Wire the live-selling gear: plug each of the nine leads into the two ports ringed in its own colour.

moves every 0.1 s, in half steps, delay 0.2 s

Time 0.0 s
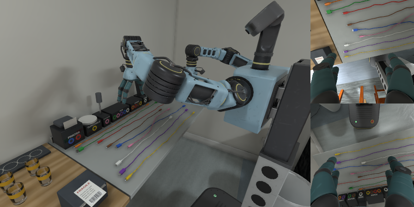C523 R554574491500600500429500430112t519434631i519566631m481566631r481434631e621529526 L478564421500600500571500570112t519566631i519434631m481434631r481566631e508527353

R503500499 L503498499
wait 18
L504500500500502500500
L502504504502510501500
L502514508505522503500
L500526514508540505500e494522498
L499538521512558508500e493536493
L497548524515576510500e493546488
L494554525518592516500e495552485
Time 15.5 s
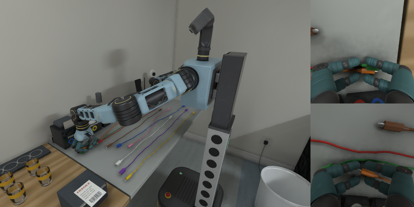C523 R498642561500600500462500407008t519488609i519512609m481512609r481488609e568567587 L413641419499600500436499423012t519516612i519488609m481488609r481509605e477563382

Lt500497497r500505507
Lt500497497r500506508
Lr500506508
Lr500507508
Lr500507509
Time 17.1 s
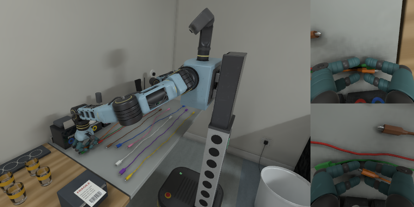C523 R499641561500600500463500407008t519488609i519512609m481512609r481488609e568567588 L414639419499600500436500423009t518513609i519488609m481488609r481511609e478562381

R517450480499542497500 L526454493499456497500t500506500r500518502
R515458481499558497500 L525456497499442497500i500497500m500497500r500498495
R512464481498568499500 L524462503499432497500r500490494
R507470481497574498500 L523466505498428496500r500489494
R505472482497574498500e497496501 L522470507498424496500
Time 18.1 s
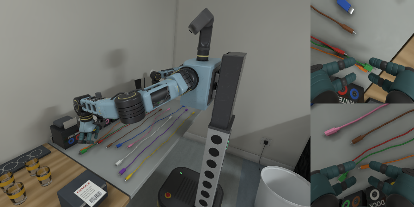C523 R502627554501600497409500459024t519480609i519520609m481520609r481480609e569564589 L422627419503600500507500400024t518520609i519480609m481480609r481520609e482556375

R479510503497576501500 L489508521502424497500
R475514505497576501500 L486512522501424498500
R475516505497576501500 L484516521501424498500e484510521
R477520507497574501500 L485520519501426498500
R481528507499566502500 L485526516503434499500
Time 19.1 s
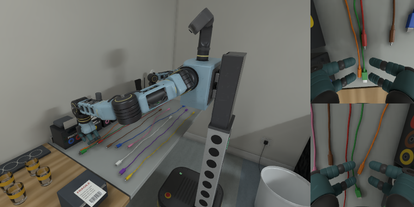C523 R494634555498600494411501546024t519480609i519520609m481520609r481480609e566569586 L417634425504600505583500444024t518520609i519480609m481480609r481520609e478561381

hold
hold
hold
L494498487509498496500t500499499i500502499m500502499r500498499
L488500471518498490500t500497499i500505498m500505498r500495498
L480502454527496484500t500499499i500502499m500502499r500498499
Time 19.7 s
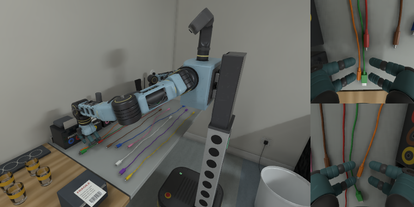C523 R494635555497600494412500548024t519480609i519520609m481520609r481480609e566570586 L417635425504600505584499446024t518520609i519480609m481480609r481520609e478562381

L476506444531496482500t500497499i500504498m500504498r500496498
L477510447533496481500t500500501i500499501m500499501r500501501
L480516457531498482500
L489520472526498486500
L497520486519498489500i500499501m500499501
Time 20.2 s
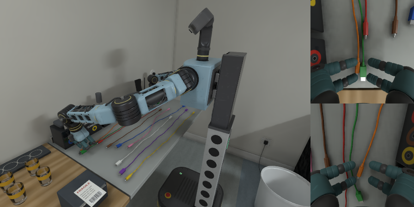C523 R494635555497600494412500548024t519480609i519520609m481520609r481480609e566570586 L413636417515596524585499448018t518518608i519483608m481483608r481517608e476564384

L502516494513500494500
L503508499507500497500
hold
Lt500495500i500505500m500505500r500495500
hold
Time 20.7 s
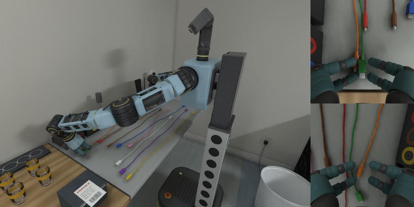C523 R494635555497600494412500548024t519480609i519520609m481520609r481480609e566570586 L412639415521591535586500448020t518518609i519482609m481482609r481518609e474567389

Lt500495500i500505500m500505500
Lt500495500i500505500m500505500r500495500
L503498499t500495500i500505500m500505500r500495500
Lt500495500i500505500m500499500r500501500
Lt500495500i500505500m500499500r500501500
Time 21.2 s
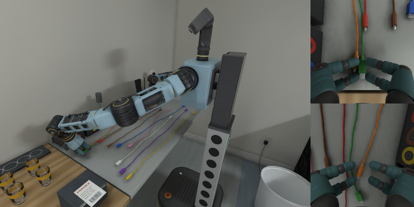C523 R494635555497600494412500548024t519480609i519520609m481520609r481480609e566570586 L412640415521591535586500448007t518511609i519488609m481488609r481513609e474567389

Lt500495500i500505500
Lt500500499i500501499m500503498r500497498
Li500501498m500504498r500496498
hold
Lt500498499i500503498m500505498r500495498
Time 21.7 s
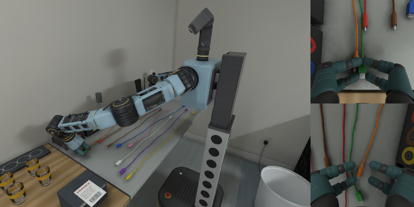C523 R494635555497600494412500548024t519480609i519520609m481520609r481480609e566570586 L412640414521591535586500448000t518507609i519493609m481488609r481513609e474567389

Lt500496498i500506497m500508496r500492496
Lt500495497i500507495m500509494r500491494
Lt500498500i500502499m500505498r500495498
Lt500499500i500500499m500503499r500497499
Lt501500500
Lt500500499i500500499
hold
Lm500504498
hold
Li500501500
L504500500t500499500i500502500
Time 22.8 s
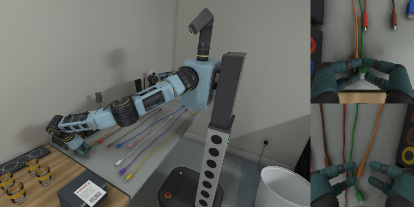C523 R494635555497600494412500548024t519480609i519520609m481520609r481480609e566570586 L412639414521592535586500448000t518507609i519493608m481489610r481512610e474567389

hold
Li500502499
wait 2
L512496496500504500500
L521492492500510500500
L537492483500518500500
L547492478500526500500
L548498476501524498500
L541502481501520498500
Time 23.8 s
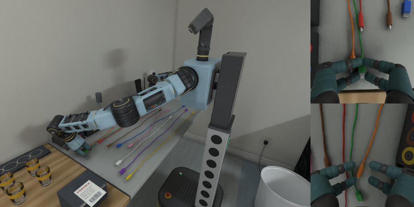C523 R494635555497600494412500548024t519480609i519520609m481520609r481480609e566570586 L415639413523592533582500443000t518507609i519493608m481489610r481512610e476566385

L526504488t500502500i500498500m500501498r500499498
Lt500507501i500493501m500497499r500503499
L508500498500502500500t500511500i500489500m500494499r500505499
Lt500509500m500494500r500505500
Li500494500
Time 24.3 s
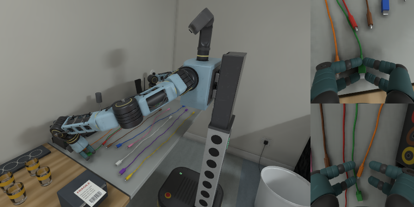C523 R494635555497600494412500548024t519480609i519520609m481520609r481480609e566570586 L421640410527591531576500435006t518511609i519490609m481487609r481514609e479565381

Lr500502500
hold
hold
L502488501496500502500
L501478503493500507500t500502500i500498500m500498500r500502500
L498470515487500513500
